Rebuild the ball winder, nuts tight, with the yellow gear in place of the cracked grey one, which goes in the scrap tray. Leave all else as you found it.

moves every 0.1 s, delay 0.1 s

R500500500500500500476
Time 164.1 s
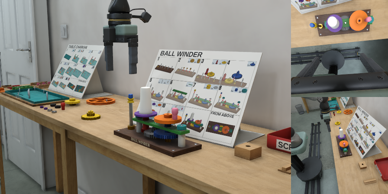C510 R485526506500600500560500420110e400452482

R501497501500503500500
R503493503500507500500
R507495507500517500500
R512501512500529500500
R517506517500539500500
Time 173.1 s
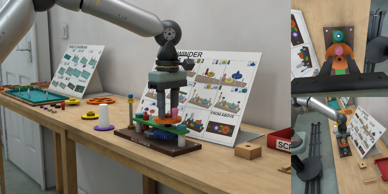C510 R519558503500600500424500435038e433471496

R500500500
hold
R500500500500500500463
hold
hold
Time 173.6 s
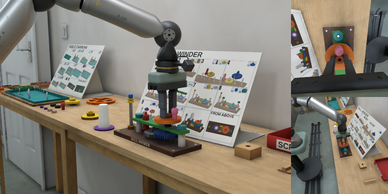C510 R519558503500600500424500435023e433471495

hold
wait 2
R500495500
R500490500
R500489500
R500490500
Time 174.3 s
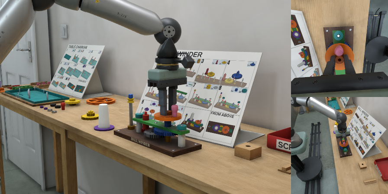C510 R519556503500600500424500435023e433470495

R500485500
R500488500
R500494500
hold
hold
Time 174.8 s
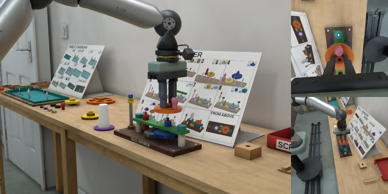C510 R519551503500600500424500435023e432469495

R502495498
R507491495
R517493486
R526497478
R533502472
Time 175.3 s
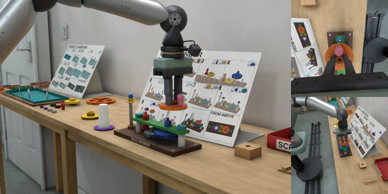C510 R526548497500600500424500435023e437473493

R536507470
R535516470
R532524473
R526534479
R518542485
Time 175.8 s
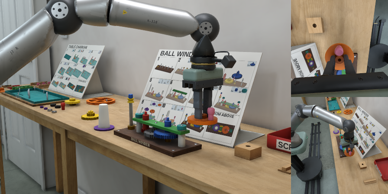C510 R543559482499600500424500435023e454490486

R511542491
R506538495
R502528499
R500518500
R499508500
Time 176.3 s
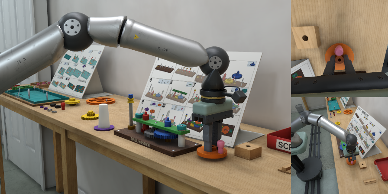C510 R547577479500600500424500435023e459497485

hold
R500500501
hold
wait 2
R500500500500500500515
hold
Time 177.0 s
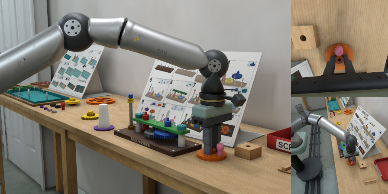C510 R547577479500600500424500435035e459497485

hold
hold
R500494500
R499483500500502500500
R497473502500509500500
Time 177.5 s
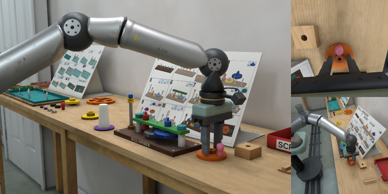C510 R546574479500600500423500436038e458496485

R493466505500520500500
R489467507500531500494
R486474508500540500500
R485483510500544500500
R484489510500545500500
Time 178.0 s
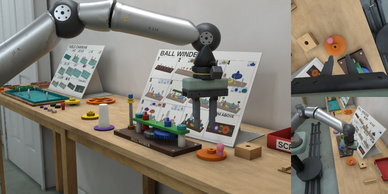C510 R540559484500600500400500493032e451487491

R484492510500546500500
R484495511500546500500
R484498511500546501500
R484499510500545500500
R486503508500541500500
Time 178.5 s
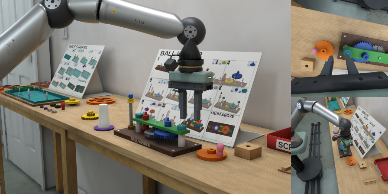C510 R531557489500600500431500573032e443481500

R488507507500533500500
R493513505500523500500
R496517503500511500500
R499515501
R500508500500500500500
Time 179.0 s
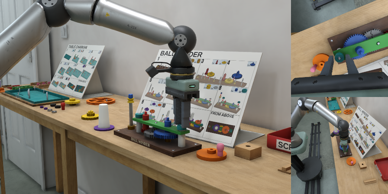C510 R528563492500600500462500592032e441481505

R500503499500500500481
hold
R500500500
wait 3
R500500500500475500500
R500500500500450500500
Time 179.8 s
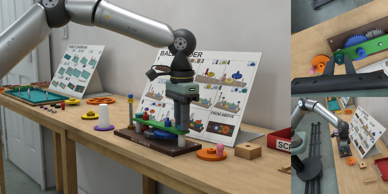C510 R528564492500600500457500590024e441481503

R500500500500442500500
R500500500500443500500
R500500501500442500500
R500500501500442500500
R500500501500442500500
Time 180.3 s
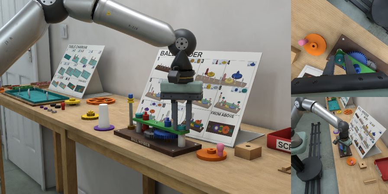C510 R528564492500600500400500502024e442478495

R500500500500442500500
R499500500500442500500
R499500500500442500500
R499500501500442500500
R499500500500442501500
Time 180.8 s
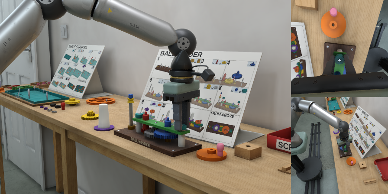C510 R528564492500600500454500411024e442476487

R499500500500442501500
R499500500500443500500
R499500500500442500500
R499500500500442500500
R499500500500442500500
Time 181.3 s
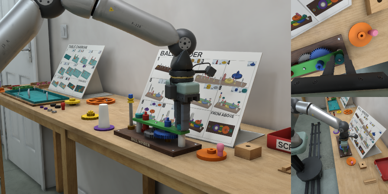C510 R528564492500600500559500420024e443476480

R499500500500442500500
R499500500500443500500
R499500500500443500500
R500500500500442500500
R500500500500442500500
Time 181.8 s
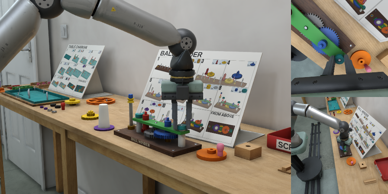C510 R528564492500600500598500518024e444477472

R500500500500442500500
R500500500500442500500
R500500500500442500500
R500500500500446500500
R500500500500467500500
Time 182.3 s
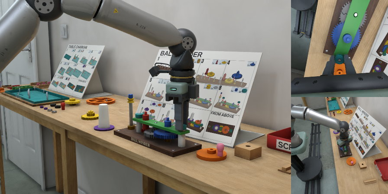C510 R528564492500600500528500596024e445479465

hold
hold
R500500500500500500500
hold
R500500500500504500510
R500500500500525500508
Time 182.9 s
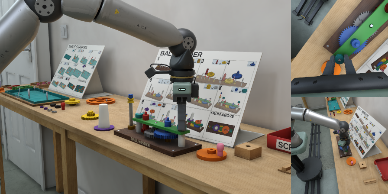C510 R528564492500600500510500600027e446479464

R500500500500547500500
R500500500500556500500
R500500500500558500500
R500500500500558500500
R500499500500558500500
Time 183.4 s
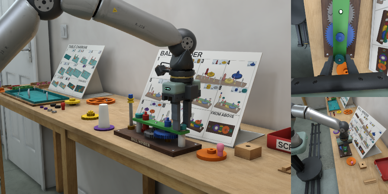C510 R528564492500600500585500552032e444477471

R500499500500558500500
R500500500500558500500
R500501500500559501500
R500500500500558501500
R500500500499558500500
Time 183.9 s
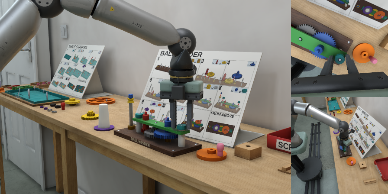C510 R528564492500600500584500445032e443476479

R500500500499558500500
R500500500500558500500
R500500500500558500500
R500500500500558500500
R500501500500558500500
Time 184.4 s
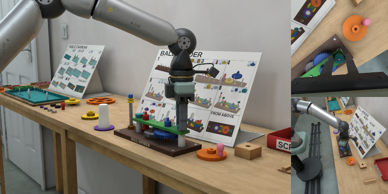C510 R528564492500600500487500401032e442476487

R500500500500558500500
R500500500500558500500
R500500500500558500500
R500500500500558500500
R500500500500558500500
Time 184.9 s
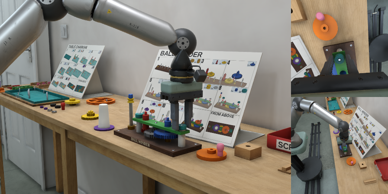C510 R528564492500600500405500468032e442478495

R500500500500558500500
R500500500500558500500
R500500500500550500480
R500500500500508500500
R500501500500464500500
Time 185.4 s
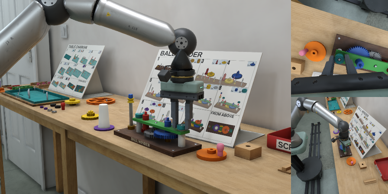C510 R528563492500600500420500560024e441480501

R500501500500445500500
R500501500500441500500
R500501500500441500500
R500501500500442500500
R500501500500442500500
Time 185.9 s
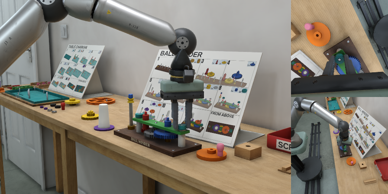C510 R528563492500600500408500461024e442477493

R500501500500442500500
R500501500500442500500
R500501500500442500500
R500501500500442500500
R500501500500442500500
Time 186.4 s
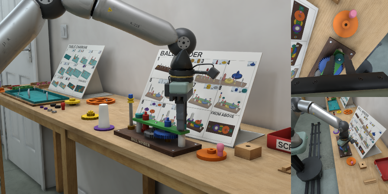C510 R528563492500600500495500400024e442476485

R500501500500442500500
R500501500500442500500
R500501500500442500500
R500501500500441500500
R500501500500441500500
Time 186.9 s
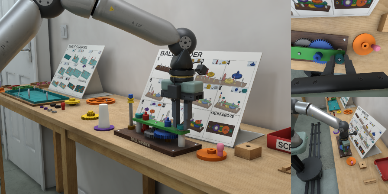C510 R528563492500600500593500462024e443476478

R500501500500442500500e503502483
R500501500500442500500
R500501500500442500500
R500501500500442500500
R499501500500442500500
